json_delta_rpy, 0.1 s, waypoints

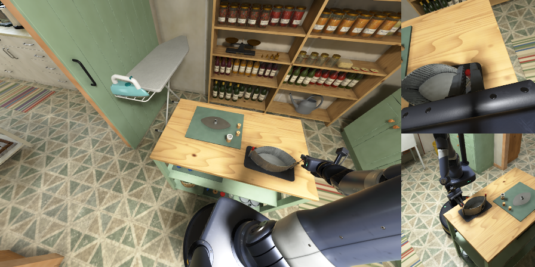R 496 -108 940, 70 23 -68, 31 -95 0, 11. Base. Camera 4 189 1524, 51 29 -81, 49 -87 0

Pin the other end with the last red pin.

{"arm": {"position": {"x": 0.4, "y": 0.8, "z": -10.4}, "rotation": {"roll": -0.2, "pitch": -0.1, "yaw": 0.6}, "grip": 0.00}, "base": {"forward": 0.3, "left": -0.2, "turn_left": 0.0}}
